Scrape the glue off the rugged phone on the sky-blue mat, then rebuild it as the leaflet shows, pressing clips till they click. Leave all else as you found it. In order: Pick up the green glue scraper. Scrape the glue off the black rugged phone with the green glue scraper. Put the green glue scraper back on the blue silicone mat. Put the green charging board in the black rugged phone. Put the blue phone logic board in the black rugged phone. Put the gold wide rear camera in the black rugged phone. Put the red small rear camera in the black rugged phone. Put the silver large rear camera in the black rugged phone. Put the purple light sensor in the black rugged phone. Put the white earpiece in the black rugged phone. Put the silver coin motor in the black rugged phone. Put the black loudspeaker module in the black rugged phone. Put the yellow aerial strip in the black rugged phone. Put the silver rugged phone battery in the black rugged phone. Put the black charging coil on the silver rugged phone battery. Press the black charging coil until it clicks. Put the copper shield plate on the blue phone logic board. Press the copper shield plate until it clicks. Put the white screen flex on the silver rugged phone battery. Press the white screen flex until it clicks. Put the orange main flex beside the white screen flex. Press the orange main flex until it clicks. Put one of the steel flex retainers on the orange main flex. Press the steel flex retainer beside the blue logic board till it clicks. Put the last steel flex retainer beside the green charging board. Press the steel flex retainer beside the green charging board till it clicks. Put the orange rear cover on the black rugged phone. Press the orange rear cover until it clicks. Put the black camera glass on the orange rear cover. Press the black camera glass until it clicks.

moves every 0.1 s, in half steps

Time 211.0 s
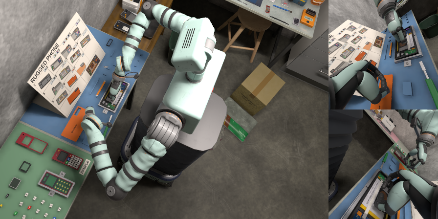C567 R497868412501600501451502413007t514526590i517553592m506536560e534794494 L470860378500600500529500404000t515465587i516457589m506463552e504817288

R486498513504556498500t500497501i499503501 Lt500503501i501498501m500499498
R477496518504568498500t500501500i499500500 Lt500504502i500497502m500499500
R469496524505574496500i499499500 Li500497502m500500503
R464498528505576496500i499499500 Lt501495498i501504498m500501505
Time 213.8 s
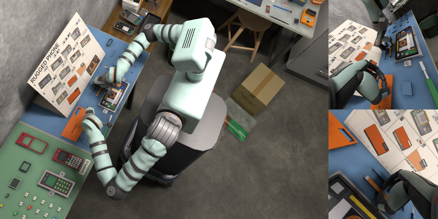C567 R478874424513599494409514539005t515527590i515552592m506537562e539818478 L470860378500600500529500404000t515466587i517457589m505463554e504817288

Rt500499500i500499500 Lt505476481i505522479m500500502
Rt500504500i500495500 Lt505479484i505518483m500499498
Lt504483488i504515488m500500498
Rt500504500i501494500 Lt503487491i504512491m500500498
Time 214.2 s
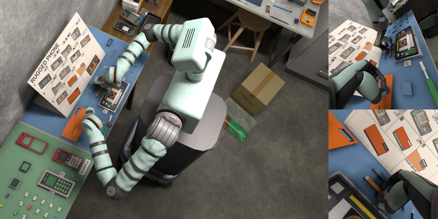C567 R478874424513599494409514539000t515530590i515548592m506537562e539818478 L470860378500600500529500404000t514465588i516457589m506463553e504817288

Rt500503500i501494499 Lt502491494i503509494m500500498
Rt500500499i500498498 Lt502495497i502505497
Rt500501498i500498498m500500498 Lt501500499i501501499m500499498
R504494500m500500497 Lt500504501i499497501
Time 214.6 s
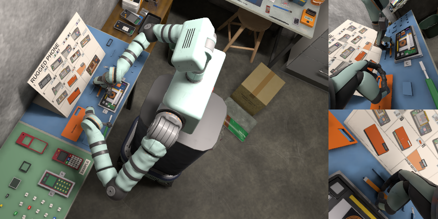C567 R479874424513599494409514539000t514529590i516546591m506537561e539818478 L470860378500600500529500404000t515466588i519457589m506462551e504817288

R503484501t500504499i500498500 Li497496502m500500501
R511476495t501504499m500500497 Lm500501504
R523470488t500502500i500498500 Lt502489494i502510493m500501505
R545474478500502500500t500501501i500498500m500500503e504504498 Lt504479485i505520483
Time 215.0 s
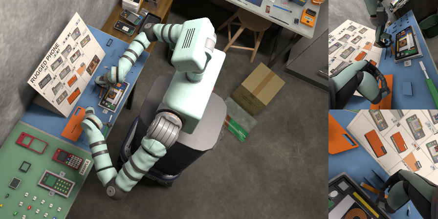C567 R482869422513599494409514539000t515532590i516544591m506537558e539817479 L470860378500600500529500404000t515465587i516457589m506463555e504817288

R566486467500504500500t500503501e512516493 Lt505477481i506520480m500499500
R577494460500504500500t500504501e517528484 Lt504481486i505517486m500500498
R558498468t500502500 Lt503485489i504514489m500500498
R527498486t501502498i501497498 Lt502489492i503511492m500500498
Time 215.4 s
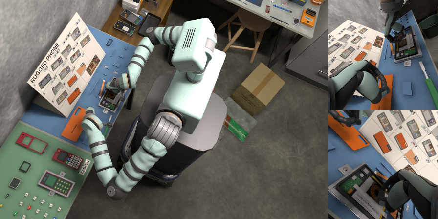C567 R495868415512599494410514541000t514534591i516544592m506537562e542822477 L470860378500600500529500404000t515465588i516457590m506463554e504817288

Ri501496498m500500498 Lt501493495i502507495m500500498
Rm500500497 Lt500498498i501503498m500500498
R503498501t500502499 Lt500502501i501498501m500499498
Rt500500499i500500499m499500500 Lt499504501i500497501m500499499
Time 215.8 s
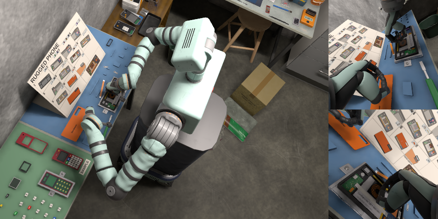C567 R495869415513599494410514541000t515534590i516543591m506537559e542822476 L470860378500600500529500404000t515466588i517456590m506462551e504817288

Rt500497500i499505500m500500502 Lt500503501i500497501m500500502
Rt500494500i499509500m500499503 Lt501492495i501508495m500501504
Rt500494501m500500502 Lt504481487i504517486m500501504
Ri499505500 Lt505477481i506521480m500500501
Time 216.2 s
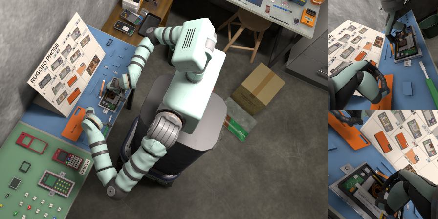C567 R495869415513599494410514541003t515528590i515551591m505536562e542822476 L470860378500600500529500404000t515465587i516457589m506463555e504817288

Lt504480485i505517485m500499498
Lt503484489i504514489m500500498
Lt502488492i503511492m500500498
Lt502493495i503508495m500500498
Lt501497498i502504498
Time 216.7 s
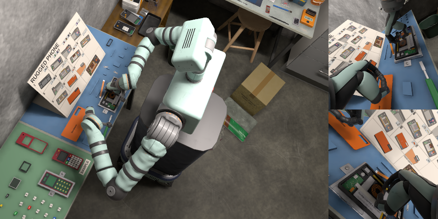C567 R495869415513599494410514541005t515527591i515552591m505537562e542822476 L470860378500600500529500404000t515465588i516457589m506462552e504817288

Lt500502500i501499500m500499498
Lt500504501i500497501m500499499
R501496502 Lm500500502
R497496508500498500500 Lt500498499i500502499m500501505
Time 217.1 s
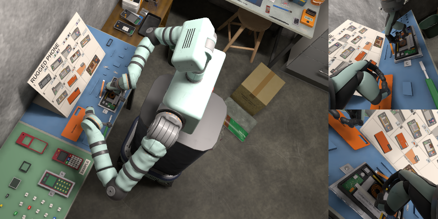C567 R495869415513599494410514541005t515527591i515552591m505537562e542822476 L470860378500600500529500404000t515468588i517454590m506462552e504817288

R489496516502494499500 Lt502486491i502513491
R476496530504488500500 Lt504477483i505521482
R463498545506484499500 Lt505478483m500500499
R457500551507482497500 Lt504482487i504516487m500500498
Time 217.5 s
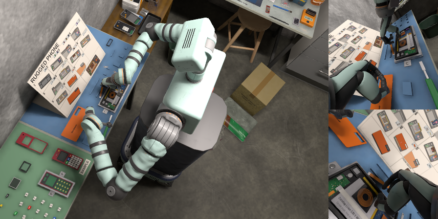C567 R489869421514599498407514534005t515527591i515552591m505537562e541818481 L470860378500600500529500404000t514465588i516457589m506463555e504817288

R459502551507482497500 Lt503486490i504513490m500500498
R469504539506486499500 Lt502490493i503509493m500500498
R482506525503490501500 Lt501495496i501506496m500500498
R492502512 Lt501499499i501501499m500500498
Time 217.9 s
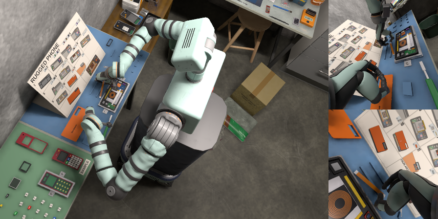C567 R482870430515599504404514524005t515527591i515552591m505537562e540814485 L470860378500600500529500404000t515465588i518457590m506463552e504817288

Lt500504501i500497501m500499498
R503498501 Lm500499501
Lm500500503
Lt502492495i501508495m500501505
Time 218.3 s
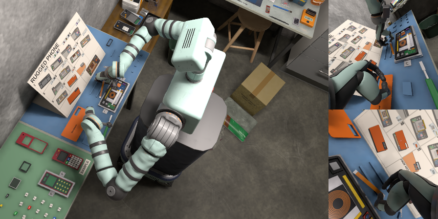C567 R482870431515599504404514524005t515527591i515552591m505537562e540814485 L470860378500600500529500404000t514468589i517454590m506462552e504817288

Lt504481487i504517487
R502498499502500499500 Lt505476481i506520481m500500501
R498500496 Lt504479484i505518484m500500498
R498504494500498500500 Lt503483488i504514489
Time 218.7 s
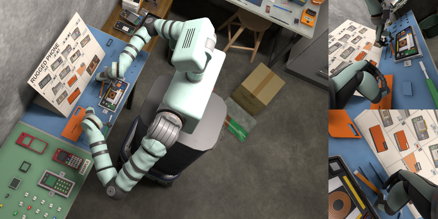C567 R481871430515599505404514523005t515527591i515552591m505537562e539814484 L470860378500600500529500404000t515465588i516457589m506463554e504817288

R498508494 Lt502488491i503511492m500500498
R498510496499498498500 Lt501492494i502508495m500500498
R499510498 Lt501496497i502504498m500500498
R500510500 Lt500501500i501499501m500500498
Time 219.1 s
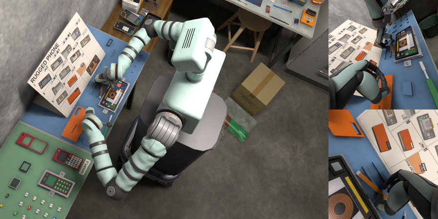C567 R481874429516599505404515522005t515527591i515552591m505537562e539814483 L470860378500600500529500404000t515465588i518457589m506463552e504817288

R502506499 Lt499503501i499497502m500499499
R503502501 Li498496502m500500502
Re496494502 Lt500498499i500501499m500500504
R503498501 Lt502486491i503513491m500501504
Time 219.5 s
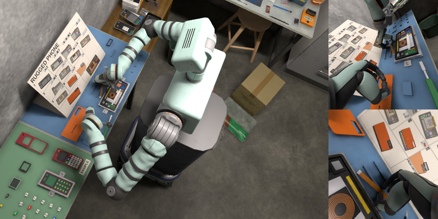C567 R481875429516599505404515522005t515527591i515552591m505537562e539815483 L470860378500600500529500404000t515466588i517456590m506463554e504817288

Lt505477482i505521481
Lt505478482i505520482m500500499
Rt500506500i501495501 Lt504483486i505516486m500500498
Lt503486490i504513490m500500498
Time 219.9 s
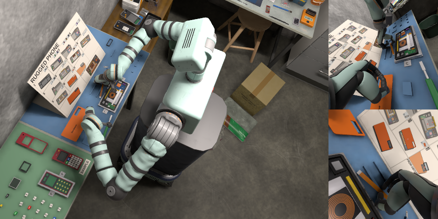C567 R481875429516599504404515522002t515529591i515550592m505537562e539814483 L470860378500600500529500404000t515464588i516457589m506463554e504817288

Ri501495500 Lt502491493i503509493m500500498
Rt500501499i500494499 Lt502495496i502505496m500500498
Rt500499499i500499499 Lt501500499i501501499m500500498
Rt500501498i500497498m500500499 Lt499504501i499496502m500499498
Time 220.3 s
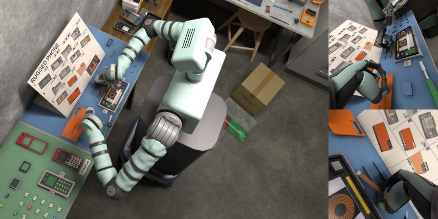C567 R480875429516599504404515522000t515530590i516547592m505537562e539814483 L470860378500600500529500404000t515465588i519457589m506463551e504817288

Rm500500497 Lt499504501m500499501
Rt500502499 Lm500500503
Rm500500497 Lt501492495i501509494m500501505
Lt503481487i504518485
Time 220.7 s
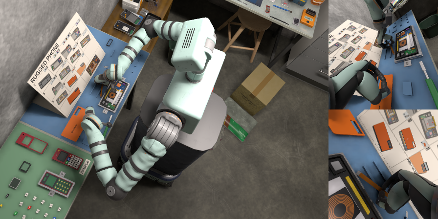C567 R480875429516599504404515522000t515532589i516546592m505537558e539814483 L470860378500600500529500404000t515466587i516457589m506463555e504817288

Lt505476481i506521480m500500501
Rt500499500 Lt504481486i505517486m500500498
R503496501t500496501i500502500m500500501 Lt503485489i504514489
R501496502t500492501i499507500m500500502 Lt502489492i503511492m500500498
